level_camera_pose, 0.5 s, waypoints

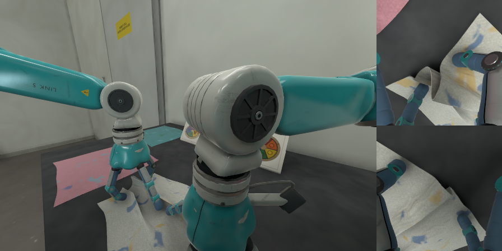R 34 230 119, 0 100 0, -70 0 -72, 88, tips 0 -57 123, 94 0 111, 0 44 123, -96 0 109. L -131 231 257, -1 100 -1, 62 1 79, 44, tips 0 29 121, 91 0 113, 0 -29 121, -90 0 114. Base. Camera 242, 0 27 96, 100 0 0
R509557280500600500430500428088t500500500i500500500m500500500r500500500 L467558314499600499562501579044t500500500i500500500m500500500r500500500 B500500500

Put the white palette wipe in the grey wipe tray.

R508558280500600499431500428117t500495500i503500497m500520499r499500499 L467559315500600499562501579027t500490499i493500506m500508499r509500506
